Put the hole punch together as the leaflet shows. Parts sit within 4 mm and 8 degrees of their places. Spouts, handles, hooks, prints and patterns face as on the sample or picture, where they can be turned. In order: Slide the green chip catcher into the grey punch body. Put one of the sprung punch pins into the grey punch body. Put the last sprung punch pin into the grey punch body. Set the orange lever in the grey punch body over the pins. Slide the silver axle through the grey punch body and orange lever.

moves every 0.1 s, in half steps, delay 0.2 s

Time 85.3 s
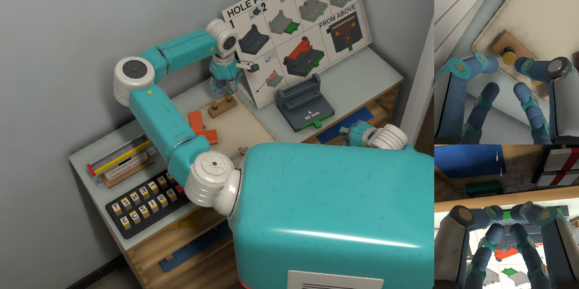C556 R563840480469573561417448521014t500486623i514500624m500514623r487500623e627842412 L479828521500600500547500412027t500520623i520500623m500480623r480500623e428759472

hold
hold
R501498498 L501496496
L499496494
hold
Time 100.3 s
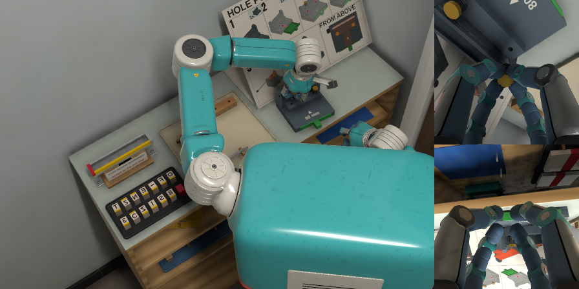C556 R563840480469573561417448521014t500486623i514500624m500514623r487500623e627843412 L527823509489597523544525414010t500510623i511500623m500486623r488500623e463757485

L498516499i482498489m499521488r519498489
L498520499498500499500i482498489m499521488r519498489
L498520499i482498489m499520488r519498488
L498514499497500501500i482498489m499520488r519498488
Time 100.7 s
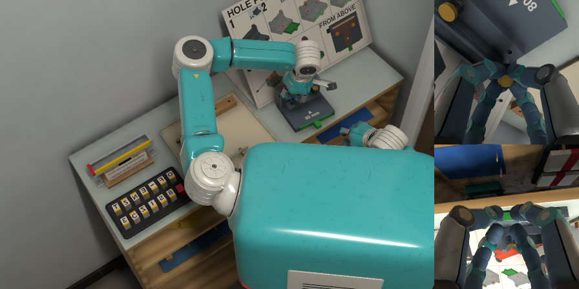C556 R563840480469573561417448521014t500486623i514500624m500514623r487500623e627843412 L527825509489597523544525414010t500510623i511500623m500486623r488500623e463758486

L500508500i482498489m499520488r519498488
L501502498i482498489m499521488r519498489
L502500494i482498489m499521488r519498489
L502500494i482498489m499520488r519498489
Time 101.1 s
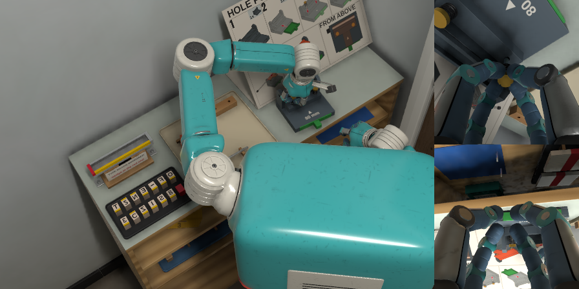C556 R563840480469573561417448521014t500486623i514500624m500514623r487500623e627843412 L527829509489597521544524413010t500510623i511500623m500486623r488500623e463760486

L501500496498500499500i482498489m499520488r519498488
L498498503488500492500i482498489m499520488r519498488
L493496510475500486500i482498489m499520488r519498488
L491496513469500485500i482498489m499520488r519498489
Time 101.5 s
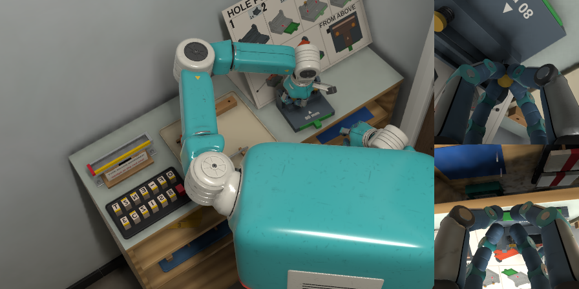C556 R563840480469573561417448521014t500486623i514500624m500514623r487500623e627843412 L527829508490597520544522413010t500510623i511500623m500486623r488500623e463761486

L494496513471500486500i482498489m499520488r519498489
L496498509482500491500i482498489m499520488r519498489
L497504505i482498489m499520488r519498488
L498508499502500501500i482497489m499520488r519498488
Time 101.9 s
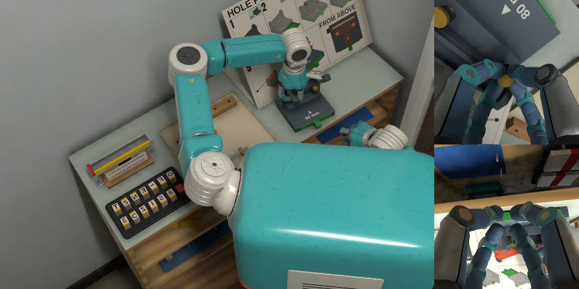C556 R563840480469573561417448521014t500486623i514500624m500514623r487500623e627843412 L526829511501600499545499411010t500510623i511500623m500486623r488500623e459764485

L501512496507500504500i482497489m499520488r519497488
L502510494511500505500i482497489m499520488r519497489
L502508494511500505500i482497489m499520488r519497489
L501506496508500503500i482497489m499520488r519497489
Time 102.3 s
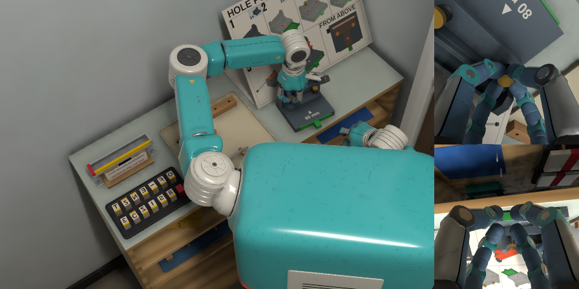C556 R563840480469573561417448521014t500486623i514500624m500514623r487500623e627843412 L526832511499600503545503411010t500510623i511500623m500487623r488500623e460765485

Li482497489m499520488r519497488
Li482497489m499520488r519497488
Li482497489m499520488r519497488
Li482497488m499520488r519497488
Lt500492496i488498493m499513493r513498493
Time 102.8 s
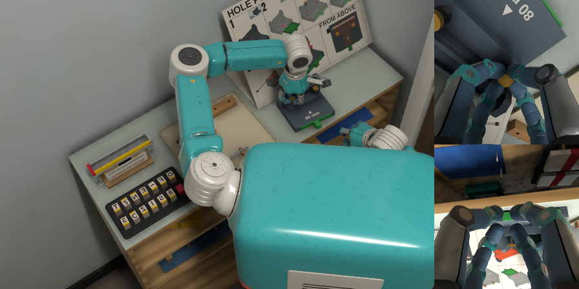C556 R563840480469573561417448521014t500486623i514500624m500514623r487500623e627843412 L526832510498600507545507411010t500510623i511500623m500487623r488500623e460765486

Lt500498499i497500499m500503499r503500499
Lt500501500i501500500m500499500r499500500
Lt500502500i502500500m500498500r498500500
Lt500503500i503500500m500496500r497500500
hold
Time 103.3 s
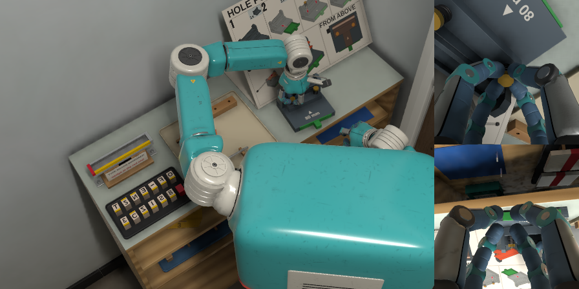C556 R563840480469573561417448521014t500486623i514500624m500514623r487500623e627843412 L526832510498600507545507411012t500512623i513500623m500486622r486500623e460765486

Li502500500m500496501
Lm500495502r500500499
L498496499499498502500t500506500i506500500m500490502r496500500
L497482498499496502500t500514500i514500500m500478502r487500500
L488468500502490501500t500522500i521500500m500467501r479500501
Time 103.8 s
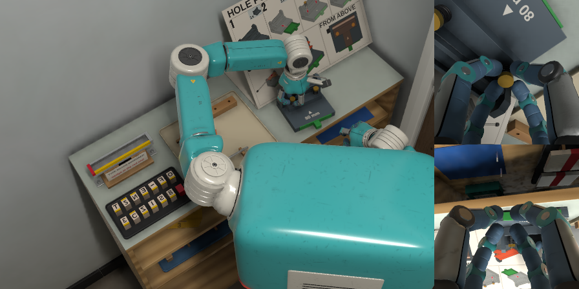C556 R563840480469573561417448521014t500486623i514500624m500514623r487500623e627843412 L526832510498600506545507411015t500514623i515500623m500486621r484500623e460765486

L467456495504476498500t500518500i519500500m500471499r481500500
L442456491508458495500m500490500
L417470489509444494500m500501500
L409484489509436494500m500506501
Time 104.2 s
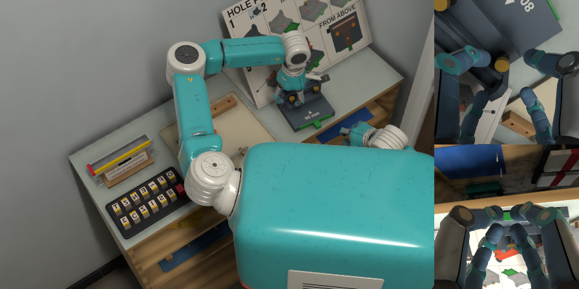C556 R563840480469573561417448521014t500486623i514500624m500514623r487500623e627843412 L523827510497600507553508415061t500534624i532500624m500459623r468500624e457762485

L414494489510430492500t500501500e422484466
L423498490511428490500
L428502489509430489500
L432504491510430488500
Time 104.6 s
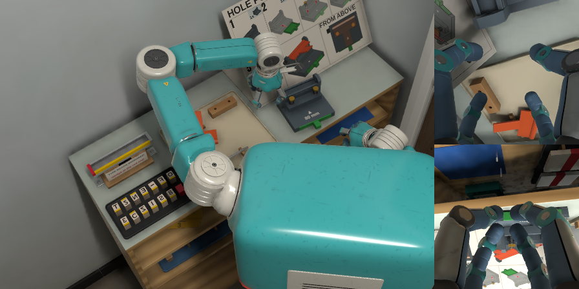C556 R563840480469573561417448521014t500486623i514500624m500514623r487500623e627843412 L503823508497599514589509455064t500538624i539500623m500461623r462500623e436757477

L433504492510430488500
L432504491510428485500
L430504490511430483500
L424504491511430483500
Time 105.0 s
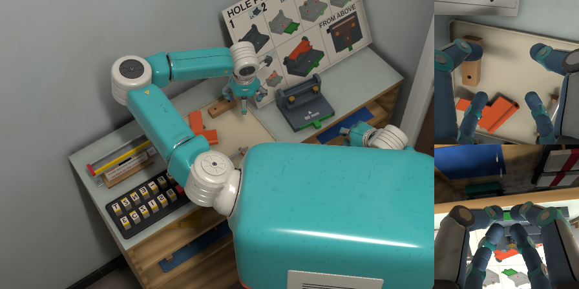C556 R563840480469573561417448521014t500486623i514500624m500514623r487500623e627843412 L490824507497598519600504499064t500538624i539500623m500461623r462500623e426757470

L418504490509430482500
L412506488509434482500e447486432
L411506490508444484500
L421504489506456487500
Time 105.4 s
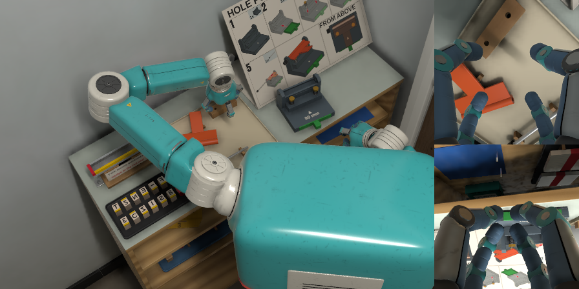C556 R563840480469573561417448521014t500486623i514500624m500514623r487500623e627843412 L471826505497596526583488555064t500538624i539500623m500461623r462500623e410756454

L441502492505470492500
L463500495503482495500
L482500498501490498500
L496498499
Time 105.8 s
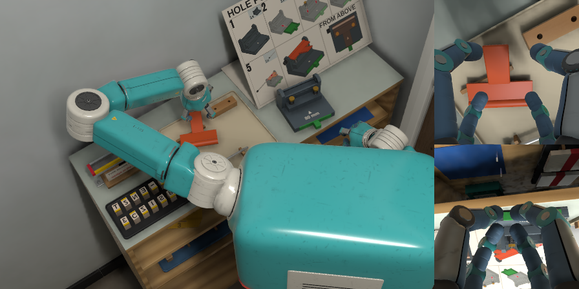C556 R563840480469573561417448521014t500486623i514500624m500514623r487500623e627843412 L456827503497595530562478575064t500538624i539500623m500461623r462500623e404753443

hold
hold
hold
L501512498
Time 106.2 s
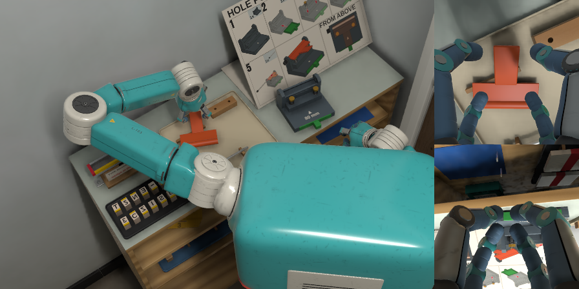C556 R563840480469573561417448521014t500486623i514500624m500514623r487500623e627843412 L455827503496595530560478577064t500538624i539500623m500461623r462500623e404753443

L500526500
L498542499499502502500
L498552499
L498548499501500503500
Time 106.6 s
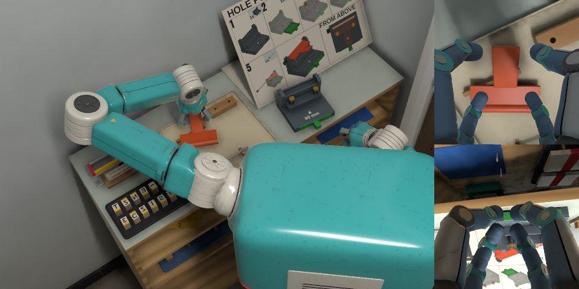C556 R563840480469573561417448521014t500486623i514500624m500514623r487500623e627843412 L454833503496595530561479577064t500538624i539500623m500461623r462500623e404756445

L498534499
L501516498
hold
hold
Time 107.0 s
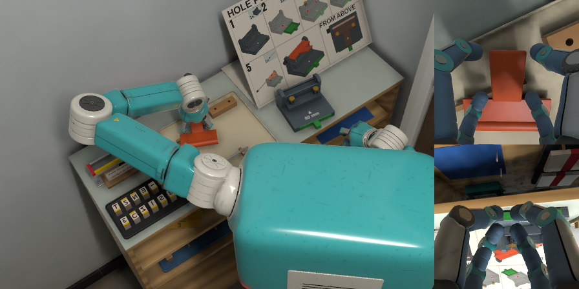C556 R563840480469573561417448521014t500486623i514500624m500514623r487500623e627843412 L454841503495595530561479577064t500538624i539500623m500461623r462500623e405759447

Lt500495500i495500500m500505500r504500500
Lt500494500r505500500
Lt500494500i495500500m500506500
Lt500494500i494500500m500506500r505500500
Lt500494500i494500500m500506500r505500500
